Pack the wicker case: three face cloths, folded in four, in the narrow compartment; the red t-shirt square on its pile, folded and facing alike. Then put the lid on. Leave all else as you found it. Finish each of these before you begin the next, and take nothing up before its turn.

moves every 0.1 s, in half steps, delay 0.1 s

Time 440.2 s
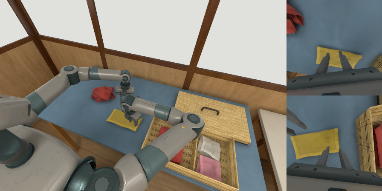C546 R483705377504599513580504441044e555634331 L465703413491597479599507492040e388626414

R493506490505474494500 L538502474500528493500
R492506493505478494500 L536502475500526493504
R494508495504482495500 L535504476501520494500
R495508496502486496500 L532506476501516494500
R496508498 L529508475500512497500
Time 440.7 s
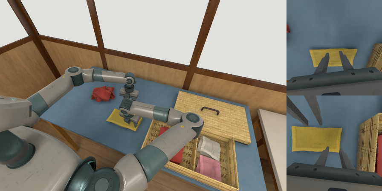C546 R482706376506598517589502455044e555634331 L472704408492598480597503474044e394627412

R497508500502494499500 L530510474500510497500
R498510504500496500500 L531512471502508499500
R498512504500496500500 L531514471502506499500
R499514506499496498500 L531518468502506499500
R499514506 L531520471500506497500e531512484
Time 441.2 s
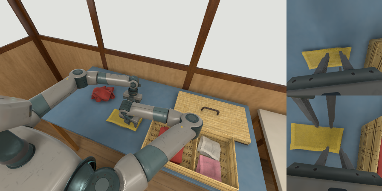C546 R481709377506598518592502460044e554635332 L480707402492598481594501467044e402630409

R500514507499496498500 L530520470500506497500e531510484
R500512507 L526518472500504497500
R500510507 L523518475
R499508506502498499500 L519516478502502499500
R499506506 L515512483
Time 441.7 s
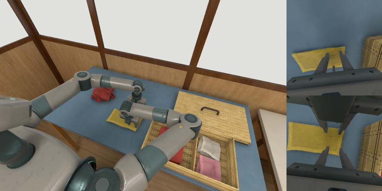C546 R482712378506598517592501462044e554637332 L486712397493598482593500464044e408632406

L509506488502502499500
R498502501 L504502495
R497500500
hold
hold
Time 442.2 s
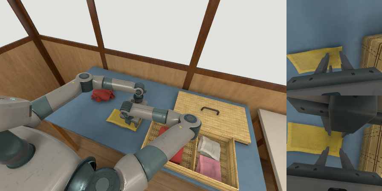C546 R482713379507598518593501462044e554637332 L488713395493598483593500463044e409632405

hold
hold
L496498498
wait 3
R499500498 L497500500
R499504498 L497504500
R496512498 L499512498
R496516498 L499516498
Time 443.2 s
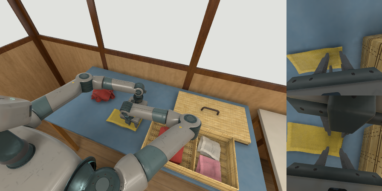C546 R482714379507598518593501462044e554638332 L488714395493598483593500463044e409633405

R496520498 L500520497
R497520500 L500518497
R496516498 L499516496
R496512498 L498510497
hold
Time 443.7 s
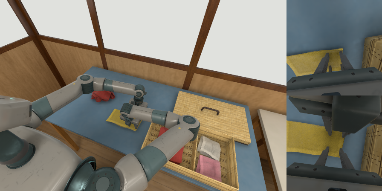C546 R482718379507598518593501462044e553640332 L488717395493598483593500463044e409635404

R499506498 L499506498
hold
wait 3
R499504498498500501495 L497504500500500500495
hold
hold
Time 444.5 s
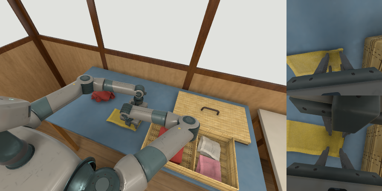C546 R482718379506598518593501462039e553640332 L489718395493598483593500463039e410636404

hold
R499504498500500500496 L496504498498500501496
hold
hold
L496504498500500500500
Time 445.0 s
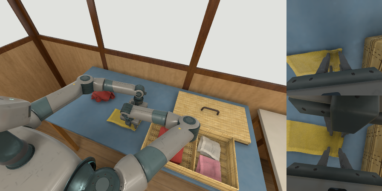C546 R482718379506598518593501462036e553640331 L489718395493598482593500463035e410636404

R499504498499500498496 L496504498500500500495
hold
L497504500
hold
R499504498502500499495 L497504500500500500496
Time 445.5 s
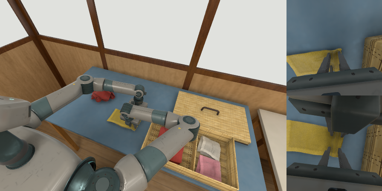C546 R482718379506598517593501462032e553640332 L489718395493598482593500463031e410636404

hold
hold
hold
R499504498500500500497 L496504498500500500496
hold
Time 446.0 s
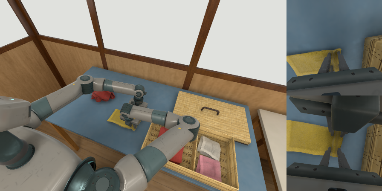C546 R482718379507598518593501462027e553640332 L489718395493598482593500463028e409636404

R499504498500500500495 L497504500500500500495
hold
R499504496499500498495 L497504500500500500495
hold
R499504498499500498492 L496506498500500500491
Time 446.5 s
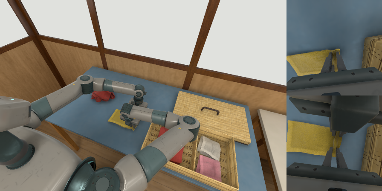C546 R482718379507598518593501462016e553640332 L489718395493598482593499463017e409636404

R499504498500500500492 L496504498500500500491
R499504498500498500494 L497506500501500502494
R500504497500498500494 L497506500501500502494
R500504497499500498495 L497506500500500500495
R500504497499500498495 L497506500500500500495
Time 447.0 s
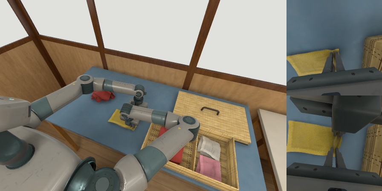C546 R482718379506598519593501463010e553640332 L489717395493598483593500463010e410636404

R499504498497500500495 L497506500500500500495
hold
R500504497500500500500
hold
hold
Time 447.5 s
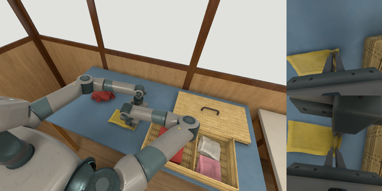C546 R482718379506598518593501463010e553640332 L489717395493598482593500463010e410636404

hold
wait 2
R498500497499500498500 L494500499
R496492498498500497500 L493494500499500498500
R494482499496500495500 L491482502498500497500
R491470502497500492500 L487472503497500492500
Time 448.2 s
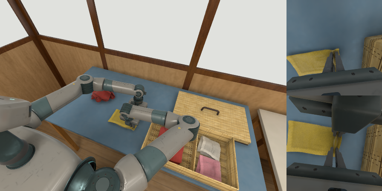C546 R482717379507598518593500463010e553640333 L488717395494598482593499462009e408635405

R487462503495502491500 L482462503497498492500e466480518
R484456502497502490500 L481458505497498490500
R482458503496502488500 L482458503494498489500
R484462505496500488500 L482464503494500489500
R481470505494502489500 L479470506494500489500
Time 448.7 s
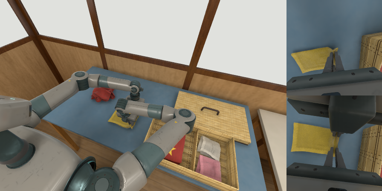C546 R479709380515598515592492462010e547634340 L485709396501598479593492464008e400632409

R479476506494502489500 L476474508496500488500
R473480508495502486500 L472476509495498486500
R470480510493502485500 L469478509493498485500
R466480511495500484500 L466482511493498485500
R463482514495502484500e436480552 L464482512492498483500
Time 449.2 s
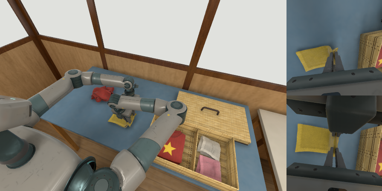C546 R474704382524596510590481461010e537630350 L480704398510596475592481465008e388632414

R461486512495502484500e432464552 L463486514492498483500
R461488512492502483500e423450554 L461488512492498483500
R461488512492502483500 L463490511494498482500
R463492511493502485500 L463492511494498482500
R466496508495502484500e424460539 L466496511492498483500e435516504
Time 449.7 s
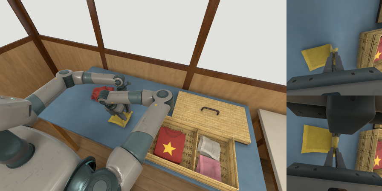C546 R466702385536593505587469462010e522623360 L472702401523593471589468467008e372635416

R469500509495502484500e422460537 L469500512493498485500
R467502510495502484500e418462535 L469504512493498485500
R467508510493502485500e422472530 L467506510492498483500
R467510510493500485500e418480528 L467510510492498483500
R470512510493500485500e420480524 L470512510494498482500
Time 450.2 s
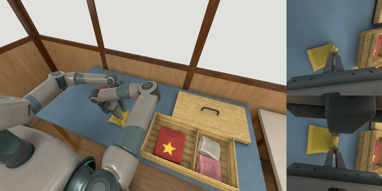C546 R459703388547588501582457462010e504615368 L465703404533588466585456471008e358639416

R470512508493502485500e416482522 L472512509495500484500
R473514508495502484500e423496519 L473516508493500485500
R475514507496502485500e431508515 L478514507495498486500
R479516506496502488500e441520512 L479516506495498486500
R484516505496502488500 L484516505496498488500
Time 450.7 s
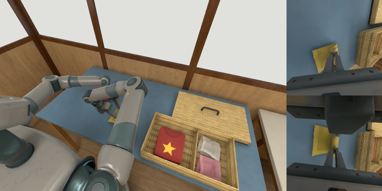C546 R453706390556583497577447463010e491613371 L460706406542583463580447473008e349644414

R485514504497500490500 L485516504496498488500
R487516503497500490500 L485516504496498488500
R488518501497500490500 L485518504494498489500
R488518501497502490500 L490516503495500491500
R491516502497502492500 L491518502495500491500
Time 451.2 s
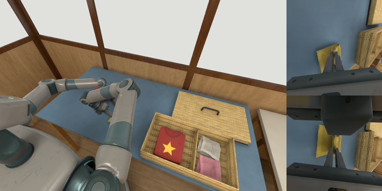C546 R450710391563578494571439465010e479619373 L456710407550577461576439476008e340651411

R493514500498500494500 L494512502
R496510498499500496500 L496510501
L499504498500500497500
R500500497
hold
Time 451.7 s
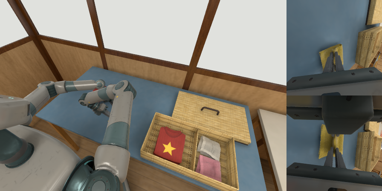C546 R449713392565575493569437465010e476621373 L455713408552575460573436477008e338653410

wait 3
L505498496
hold
hold
R503500498
hold
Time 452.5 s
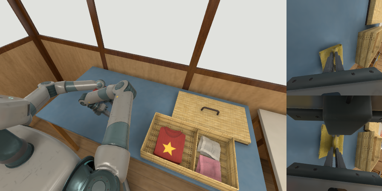C546 R449713392565575493569437465010e476621373 L455713407553575460573436477008e339653410

hold
R500498497
R500498497500500500510 L500498497500500500504
R502496496500500500503
R502494496500500500511 L502496496500500500516
R503492498 L503494498
R503492498500500500521 L505492496500500500512
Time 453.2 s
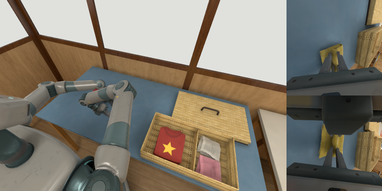C546 R449712391565575493569437465024e476621373 L455712407553575460573436477024e339653410

R503492498 L503490498
R500492497 L500490497
R496490498 L496490498
R488490501501500502500 L488490501501500502500
R481490505501500504500 L482490506502500503500
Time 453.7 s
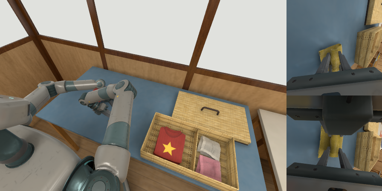C546 R449711391565575493569437465036e476620373 L455711407553575459573436477036e338653410

R476490508502500506503 L475488510504500505503
R472488509502500506500 L470488510502500506500
R470486510502500506500 L469488512503500508500
R469486512503498508500 L470486510503500508500
R470482510506498511500 L472482509505502509500
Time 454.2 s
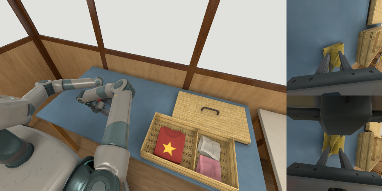C546 R443709394562578493571440465039e473619373 L449709410550577461576439476039e335649411

R472476509507498515500 L470476508505502514500
R472468509507498520500 L472468509507502520500
R472462509510498523500 L472462509510502523500
R476462508510498523500 L476462508511502524500e518448517
R482468506507498520500 L479466506509502521500e519452515
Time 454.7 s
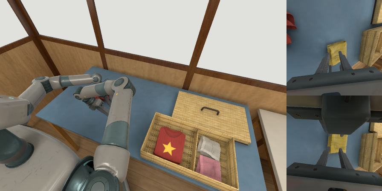C546 R437703396552585499579451463039e478613373 L443703412540585464582450472039e335641413

R487476503505498514500 L485476504507502515500
hold
hold
hold
hold
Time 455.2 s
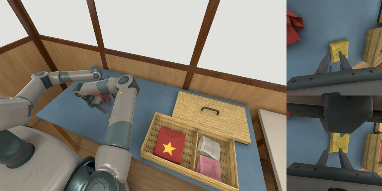C546 R435700397546589502583458462039e480611372 L441700413532589467585458470039e337637414

hold
hold
R505498496500500503503 L497494500500498503500
R509498495501500504500 L490488503
R517496492500500507500 L479478509500494507500
R525494490501500512500 L471468515500492510500
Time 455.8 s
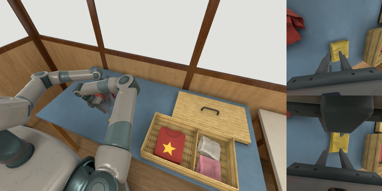C546 R435700397544590502583460462042e483611372 L440699414532589467586459471039e336636414

R530494487501500514500 L459460519499488516500
R536492485501500517500 L451456522501486517500
R541492484502500519503 L445454524500484520500
R543492484503500520500 L441454525500482520500
R545494483503500520500 L440458526500482520500e480460497
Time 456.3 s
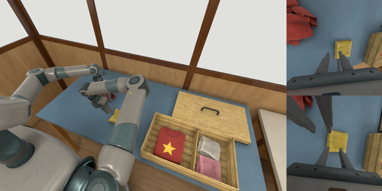C546 R441699395535593503587468462044e495610370 L431692418525592470592467478039e333630414

R543494484501500522500 L440464526500480520500e479464496
R541494484500500520500 L441472522501480517500e482468496
R537496486500500520500 L442478520501478517500
R531498488501500517500 L437486513502476516500
R527498492502500516500 L430486511503472518500
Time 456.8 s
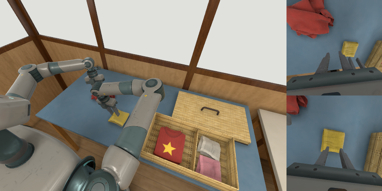C546 R450698392521598504591482462045e514610364 L419685424517595473598480492039e327622413

R524502495502498516500 L424488506505468519500
R523506497502500516500 L417488501505464519500
R524512499501500517500 L412490494506462518500
R524516499501500517500 L410488491508460517500
R524520502501500517500e533522477 L406490489509458515500e429480464
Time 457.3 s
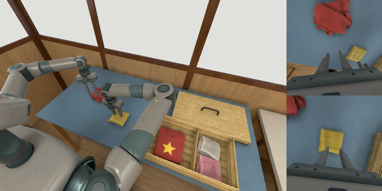C546 R455699391509599505592494462045e527613357 L402682425511597479599493515039e316619408

R522522503501498517500e547530469 L406490486509456515500
R522524503501500517500 L406490486511456514500
R522524503502500516500 L409492484510456513500
R521524504502500516500 L414492483511458511500
R519524505502500516500 L418494482510460510497
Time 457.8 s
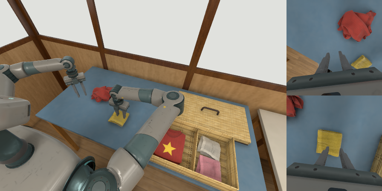C546 R460704392495600506592506463045e538620349 L380681423505599490587500549039e296615397

R518524504501500514500 L424494483509462508500
R517522502501500512500 L431494482509466508500
R512518503502500509500 L441494485508472507500
R511516501502500509500 L452494487506476505500
R508512501 L465494491505482504500
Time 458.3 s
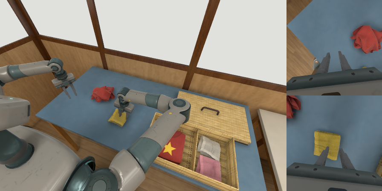C546 R464709394486599506592515463045e544626344 L365680420501600498572501569036e285616388

R506508501501500504500 L477496493504488502500
hold
L495498496
hold
hold
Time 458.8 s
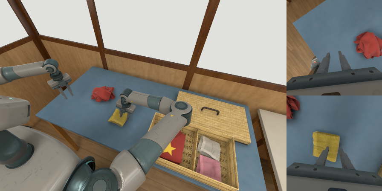C546 R464711394484598507591518463045e545627343 L361680419500600500567500574036e283616385

R503498498
hold
R502500499
R500506497
R500512497
R500520497
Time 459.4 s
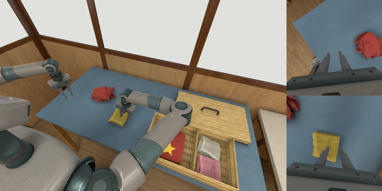C546 R465711394484598507591518463045e545627343 L361680419500600500567500574036e283616385

R500524497
R500528497
R500524497
R500520497
R500512497
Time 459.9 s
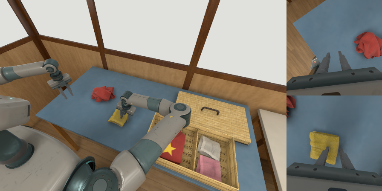C546 R465717394484598507591518463045e544631343 L361680419500600500567500574036e283616385

hold
L500498497
hold
hold
R502502499500500500497
R502502499500500503493
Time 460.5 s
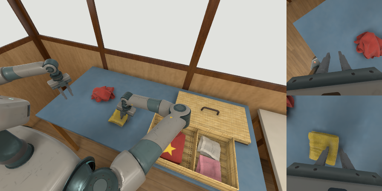C546 R465718394483598507591518463043e544632343 L361680419500600500567500574036e283616385

R502502499501500504500
R502502496501500504493
R502502496502500506500
R502502496502500506496
R502502496503500508500
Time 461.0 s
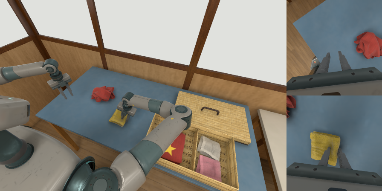C546 R464718394480598508590522463029e546633342 L361680419500600500567500574036e283616385

R502502496503500508495
R502502496502500506500
R503502498502500506494
hold
hold
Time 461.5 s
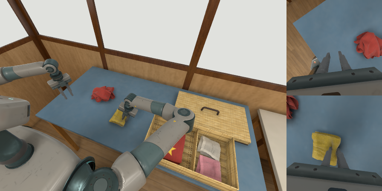C546 R465718394474596510589528464021e549634338 L361680419500600500567500574036e283616385

R500502497501500502500
hold
R502502496500500500490
R502502496500500500490
R503502498500500500492
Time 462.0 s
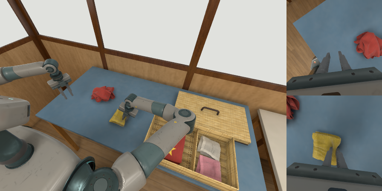C546 R465717394474596511589528464017e549635338 L361680419500600500567500574036e283616385

R502502499500500500492
R500502497500500500493
R500504497499500498493
R502504496499500498493
hold
R503504498500500500500
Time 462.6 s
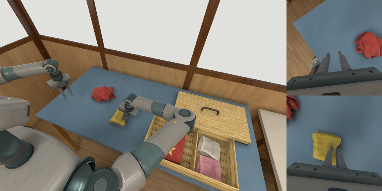C546 R464717394474596510589528464014e549635338 L361680419500600500567500574036e283616385

hold
hold
R499496498499500498500
R493488500
R485476504498500494500
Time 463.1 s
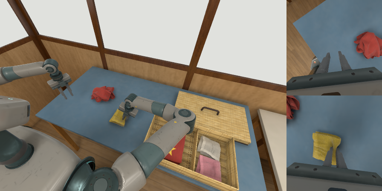C546 R464717394474596510589528464014e549634338 L361680419500600500567500574036e283616385

R478462507497500492500
R475448510498500491500
R475442510497500490500
R478438507497500490500e467452536
R482440503495500491500e466448534
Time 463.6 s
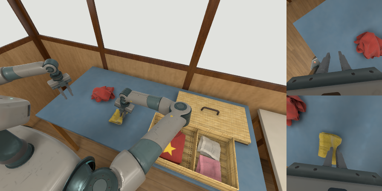C546 R459707396480598508591521463014e543627345 L361680419500600500567500574036e283616385

R488438501494500489500
R494436499495500486500
R499432498493500485500
R499430498493500485500
R499430498492500483500
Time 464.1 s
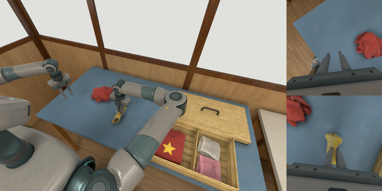C546 R458695397489599504592512463013e538617350 L361680419500600500567500574036e283616385

R499436498493500485500
R500448497495500486500
R500462497497500490500
hold
R500490497499500498495
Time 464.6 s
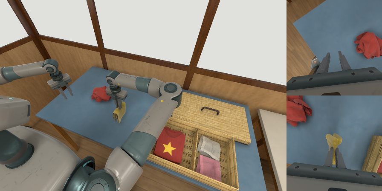C546 R457684397499600500593501462011e531606354 L361680419500600500567500574036e283616385

R502496496500500500495
R502498499500500500495
hold
R500498497
hold
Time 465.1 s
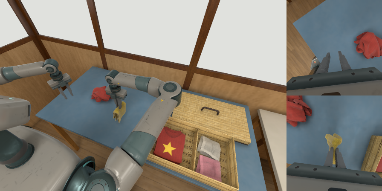C546 R457683397500600500593500462010e530606354 L361680419500600500567500574036e283616385

hold
hold
hold
hold
hold
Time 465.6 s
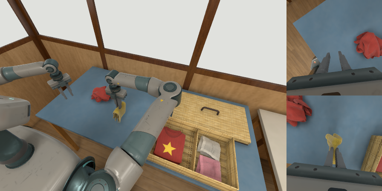C546 R457683397500600500593500462010e531606354 L361680419500600500567500574036e283616385

hold
hold
hold
hold
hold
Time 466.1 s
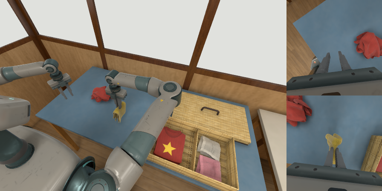C546 R457683397500600500593500462010e531606354 L361680419500600500567500574036e283616385

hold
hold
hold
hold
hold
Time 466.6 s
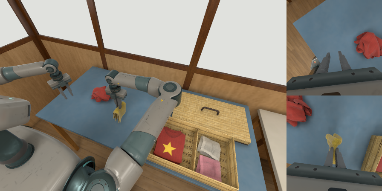C546 R457683397500600500593500462010e531606354 L361680419500600500567500574036e283616385

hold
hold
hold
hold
R508490497500502500500
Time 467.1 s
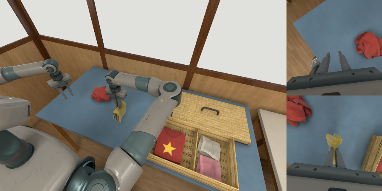C546 R457683397500600500593500462010e531606354 L361680419500600500567500574036e283616385

R515480493500506500500
R529464488501510502500
R539450482501516502500
R553438477500520500500
R560430474500524500500
